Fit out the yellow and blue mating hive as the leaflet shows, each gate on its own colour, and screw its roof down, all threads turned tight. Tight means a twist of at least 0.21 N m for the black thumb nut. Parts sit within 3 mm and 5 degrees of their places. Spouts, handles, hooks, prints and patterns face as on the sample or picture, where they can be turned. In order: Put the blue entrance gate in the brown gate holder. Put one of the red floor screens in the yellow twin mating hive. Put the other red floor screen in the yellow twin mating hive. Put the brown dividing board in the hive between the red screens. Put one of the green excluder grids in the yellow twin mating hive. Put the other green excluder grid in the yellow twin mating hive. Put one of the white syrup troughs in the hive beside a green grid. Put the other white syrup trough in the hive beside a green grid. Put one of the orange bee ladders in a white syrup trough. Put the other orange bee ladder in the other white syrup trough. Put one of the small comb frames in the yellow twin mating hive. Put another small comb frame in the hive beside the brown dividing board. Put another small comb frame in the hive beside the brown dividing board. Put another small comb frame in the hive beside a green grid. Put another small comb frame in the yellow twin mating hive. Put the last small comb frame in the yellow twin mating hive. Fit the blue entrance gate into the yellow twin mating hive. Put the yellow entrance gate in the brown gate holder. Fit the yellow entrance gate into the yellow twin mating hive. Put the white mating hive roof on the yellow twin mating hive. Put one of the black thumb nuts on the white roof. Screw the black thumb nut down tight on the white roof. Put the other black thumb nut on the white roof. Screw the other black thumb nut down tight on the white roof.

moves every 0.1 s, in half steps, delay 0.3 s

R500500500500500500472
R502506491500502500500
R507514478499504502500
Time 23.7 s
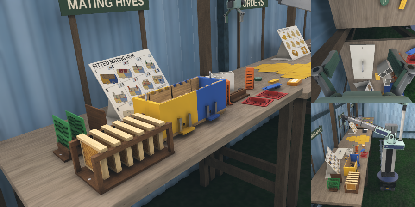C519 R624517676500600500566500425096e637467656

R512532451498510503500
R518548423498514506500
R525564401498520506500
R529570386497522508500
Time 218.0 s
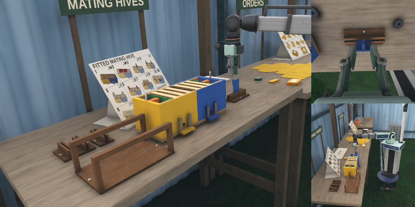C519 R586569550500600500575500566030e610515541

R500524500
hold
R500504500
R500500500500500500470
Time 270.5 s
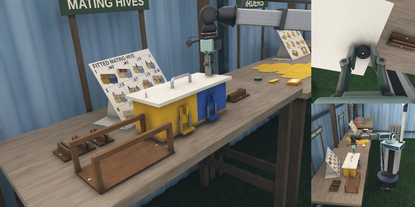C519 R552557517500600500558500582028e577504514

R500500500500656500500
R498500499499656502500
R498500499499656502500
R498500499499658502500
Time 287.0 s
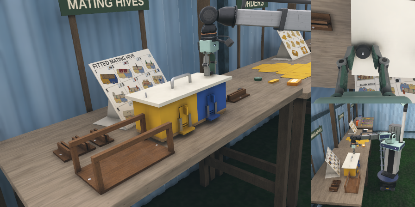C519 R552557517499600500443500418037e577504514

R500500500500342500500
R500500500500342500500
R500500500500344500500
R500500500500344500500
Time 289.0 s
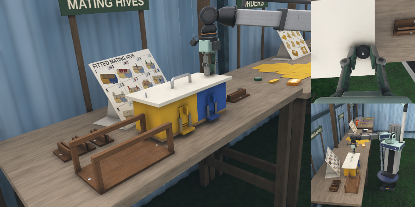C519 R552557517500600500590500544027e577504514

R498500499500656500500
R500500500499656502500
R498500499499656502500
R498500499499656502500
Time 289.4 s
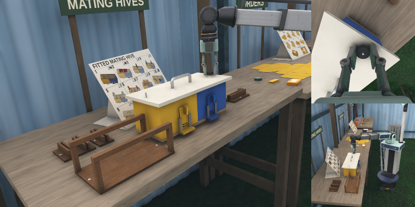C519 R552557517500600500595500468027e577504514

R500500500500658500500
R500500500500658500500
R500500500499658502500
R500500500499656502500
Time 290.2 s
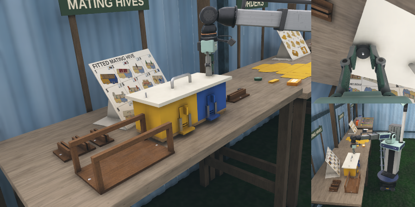C519 R552558517500600501447500415027e577504514

R500500500499656502500
R500500500499656502500
R500500500499658502500
R500500500499658502500
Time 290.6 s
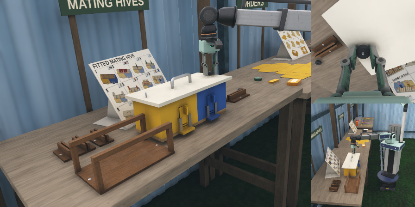C519 R552558517500600501401500488027e577505514

R500500500499652502500
R500500500499628502500
R500500500500596500500
R500500500500556500500
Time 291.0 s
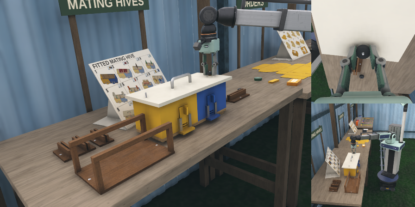C519 R552558517500600500429500570027e576505514

R500500500502528501500
hold
hold
hold
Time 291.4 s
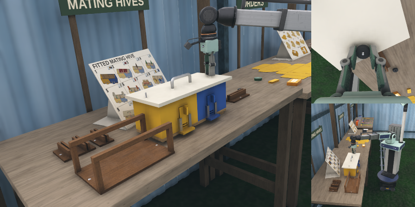C519 R552558517500600500485500599027e577505514

hold
R500500500500500500510
hold
hold
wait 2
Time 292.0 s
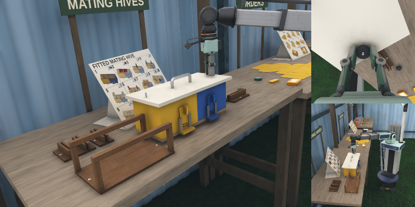C519 R552558517500600500487500599027e577505514

hold
R500500500500488500500
R500500500500470500500
R500500500500436500500
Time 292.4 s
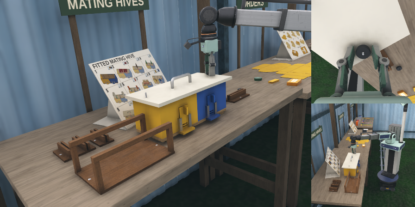C519 R552558517500600500487500599037e577505514

R500500500500400500500
R500500500502370501500
R500500500502356501500
R500500500500350500500
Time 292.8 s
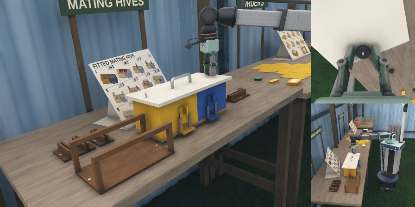C519 R552558517500600500466500594037e577505514

R500500500500348500500
R500500500500348500500
R500500500500348500500
R500500500500348500500
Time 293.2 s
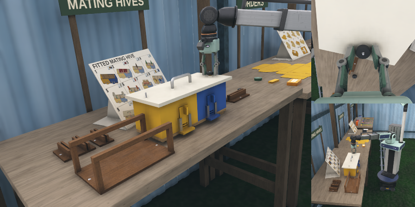C519 R552558517500600500408500540037e577505514

R500500500501348498500
R500500500500348500500
R500500500502348501500
R500500500500348500500
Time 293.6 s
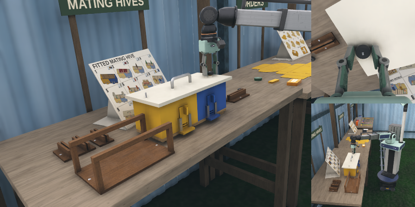C519 R552558517500600500411499455037e577505514

R500500500502348501500
R498500499501348498500
R500500500500348500500
R500500500500348500500
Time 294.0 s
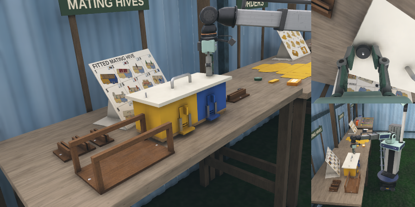C519 R552558517500600500477500403037e577505514

R500500500500348500500
R500500500502362501500
R500500500502390501500
R500500500500426500463
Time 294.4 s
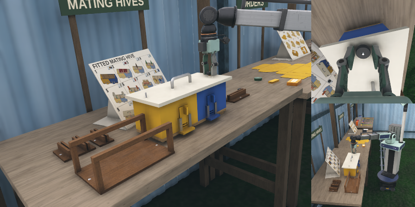C519 R552558517500600500559500420037e577505514

hold
R500500500500484500500
hold
hold
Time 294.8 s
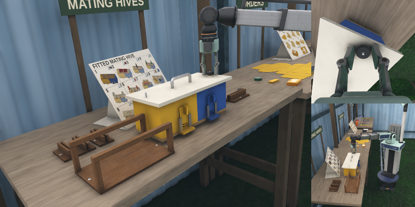C519 R552558517500600500595500470031e577505514

hold
R500500500500510500500
R500500500500530500500
R500500500500562500500
R500500500500598500500
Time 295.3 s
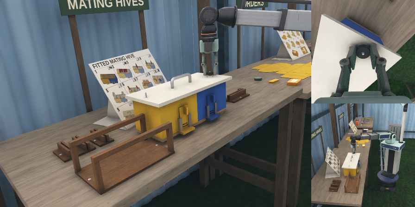C519 R552558517500600500596500471029e577505514

R500500500500626500500
R500502500500640500500
R500502500500646500500
R500502500500648500500
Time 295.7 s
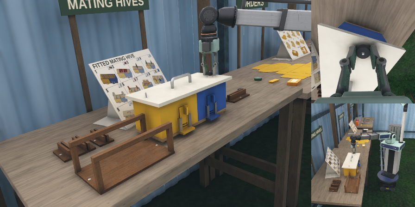C519 R552558517500600500578500438029e577505514

R500502500500648500500
R500502500500648500500
R501502498500648500500
R501502498499648502500
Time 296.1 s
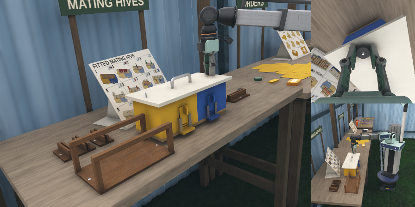C519 R552558517500600500507500400029e577505514

R501502498499648502500
R501502498499646502500
R501502498499646502500
R501502498499648502500
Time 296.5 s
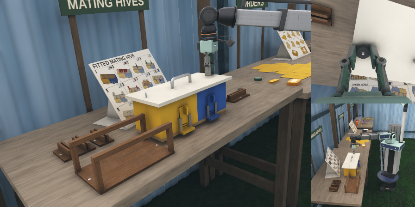C519 R552558517500600500437500422029e577505514

R500502497499648502500
R500502497499648502500
R498502499499632502500
R498502499499608502500
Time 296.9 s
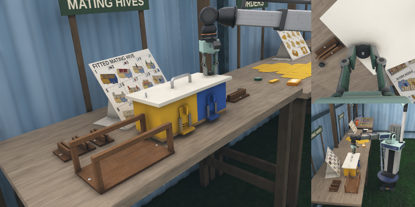C519 R552558517500600501400500495029e577505514

R498502499499574502500
R500500500
hold
hold
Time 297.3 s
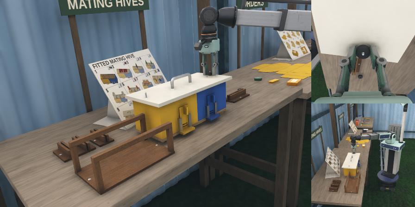C519 R552558517500600500424499565029e577505514

R502500501500502500500
hold
hold
R502500501501516498500
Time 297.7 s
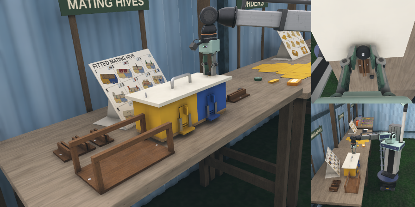C519 R552558517499600500437500577027e577505514

R502500501501532498500
R500500500500546500500
R500500500500548500500
R500500500500538500500
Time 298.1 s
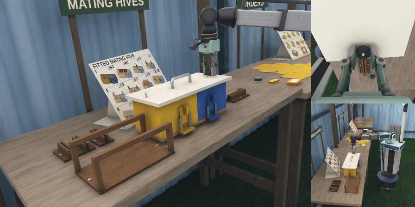C519 R552558517499600500439500579027e577505514

hold
hold
hold
hold
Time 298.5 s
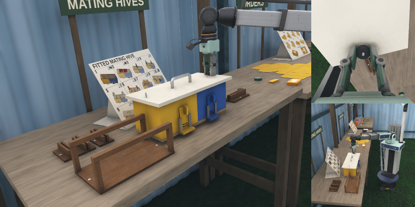C519 R552558517500600500460500592027e577505514

R500500500500504500513
hold
hold
hold
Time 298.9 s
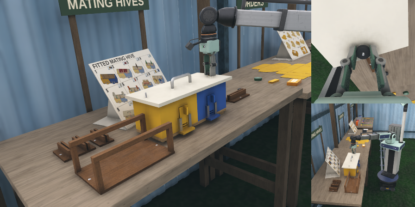C519 R552558517500600500461500592027e577505514

R500490500
R500474500
R503458502500496500500
R508450506500488500500
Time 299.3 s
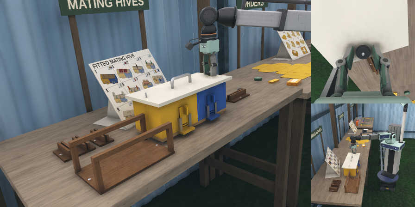C519 R552558517500600500463500593040e577505514

R517462518500472500514
R529488532500452500500
R539516545500434500500
R547532553500420500500
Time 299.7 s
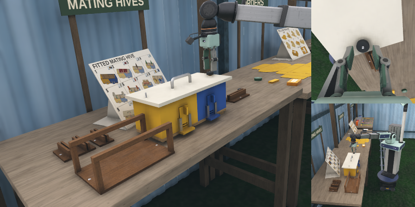C519 R553551518500600500459500591040e577500514

R552538554500414500500
R554540558500412500500
R554540558500410500500
R554540558500410500500
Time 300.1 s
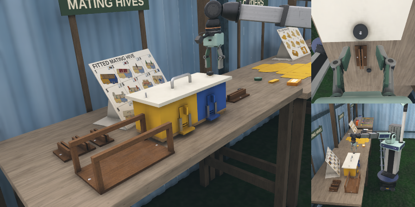C519 R559553525500600500428500570054e582500520

R552540557500410500500
R552542557501410498500
R552542557503410500500
R554540558502410501500
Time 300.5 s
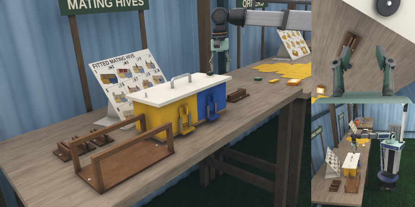C519 R568560535500600499403500526054e591506528

R554540558500410500500
R554540558500410500500
R552540557500410500500
R552540557500412500500
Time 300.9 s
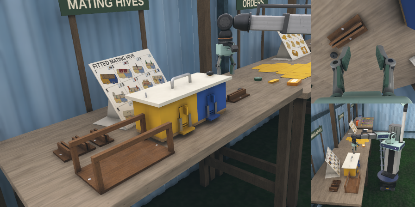C519 R577567544499600500403499474054e600512536

R554542558501412498500
R554542558503410500500
R554540558502410501500
R552540557500410500500
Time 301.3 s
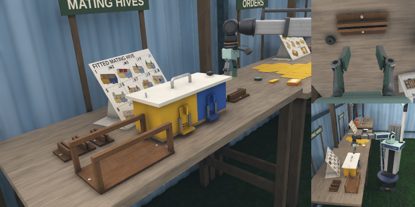C519 R587575555500600499433499426054e610520546

R552540557500412500500
R550540556501412498500
R545536549503422500500
R535526539501440498500
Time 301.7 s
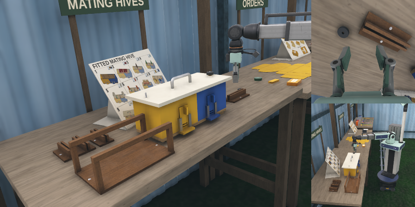C519 R594581564500600499472499404054e616524552

R523516525500460500500
R512508514
hold
hold
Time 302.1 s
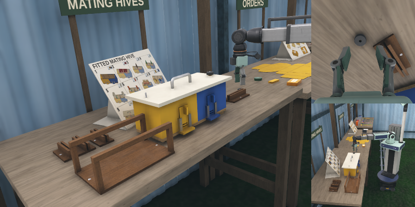C519 R602586572500600500514500401054e623529559

hold
R500512500
R500524500
R500540500
R500546500
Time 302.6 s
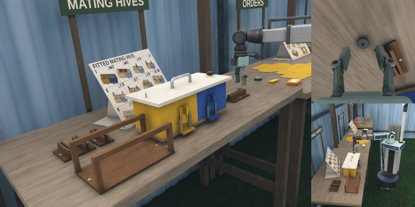C519 R603587573500600500520500402054e624530560

R500542500
R500532500
R500518500
hold
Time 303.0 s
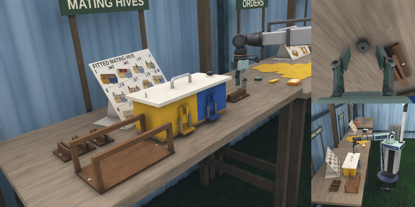C519 R603592573500600500520500402054e624535560

hold
R500500500500500500460
R500500500500500500460
R500500500500500500460
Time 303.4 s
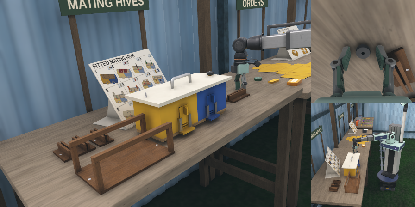C519 R603597573500600500520500402054e624538560

R500500500500500500460
R500500500500500500464
hold
hold
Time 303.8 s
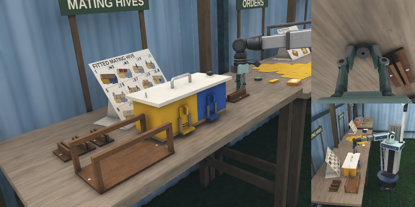C519 R603597573500600500520500402029e624538560

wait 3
R500484500
R498464499
R488440489500492500500
R475424476500484500500
R452420454500468500500
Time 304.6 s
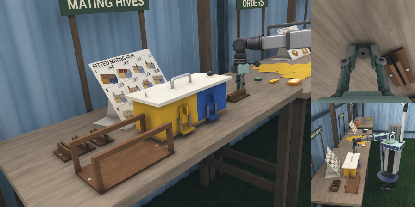C519 R603595573500600500520500402028e624536560

R431422435500454500500
R418428420500444500500
R411432412500438500500
R409434411500438500500
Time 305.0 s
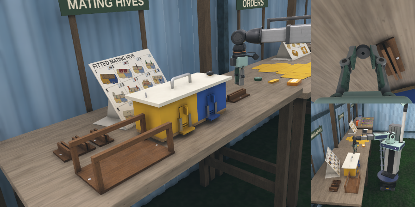C519 R599585570500600500527500404028e621528558

R409434411500438500500
R410434414500438500500
R410434414500438500500
R410432414500438500500
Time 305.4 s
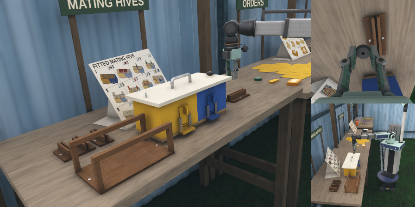C519 R585573556500600501558500418027e608518546

R409434411497438500500
R409434411497438500500
R409436411498438499500
R408442410500438500500
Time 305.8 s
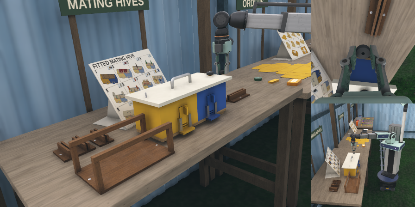C519 R570562541500600501583500444027e594509534

R405450407500436500500
R403460406499434502500
R400468404499432502500
R401472402500432500500
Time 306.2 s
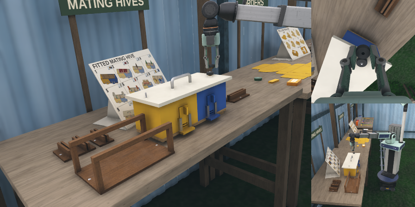C519 R555551526501600501597500477027e579499522

R399474401500430500500
R399482401500430500500
R398490403499430502500
R398496403499430502500
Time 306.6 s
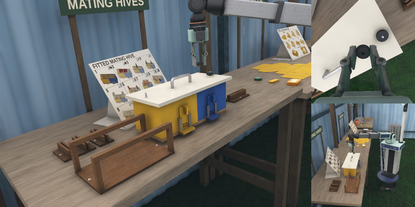C519 R538545510500600501599500516027e563493508

R398500400500430500500
R398500400500430500500
R398502400500430500500
R397502401500430500500
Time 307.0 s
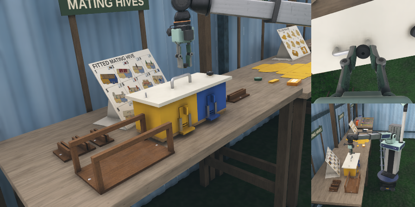C519 R521543494500600501584500554027e546491494

R398502403500432500500
R398502403500432500500
R405500407499436502500
R422500424497446500500
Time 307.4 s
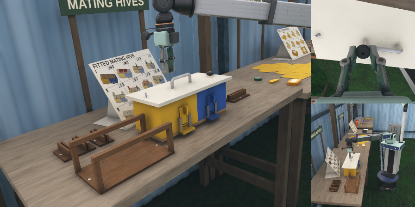C519 R504543477500600501556499583027e529490478

R446500446499462502500
R470500470500478500500
R486500485500490500500
hold
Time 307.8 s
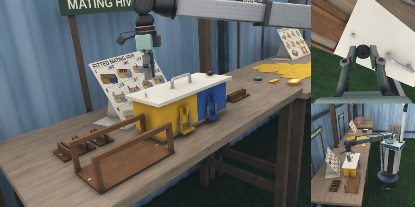C519 R487543461500600501519499598027e511490463

hold
hold
R500512503
R500524503
